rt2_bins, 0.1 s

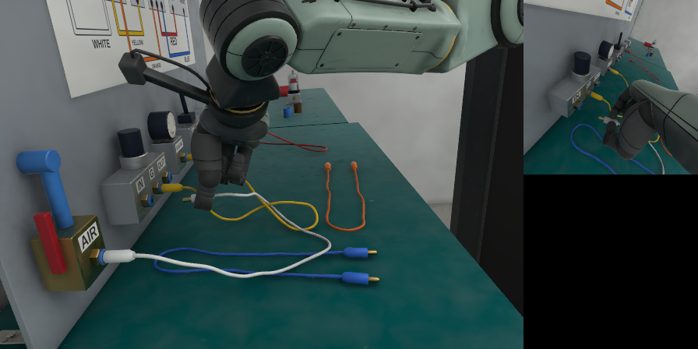R 475 -248 76, 22 -20 -95, -69 -72 -1, 0, tips 21 44 128, 25 67 130, 8 54 76, -13 51 68. Base. Camera 721 157 280, -62 -71 -34, -73 68 -8

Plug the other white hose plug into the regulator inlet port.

0 133 122 127 127 128 127 254 128 128 128 128 128 128 128 128 128 128 128 128 128 128 128
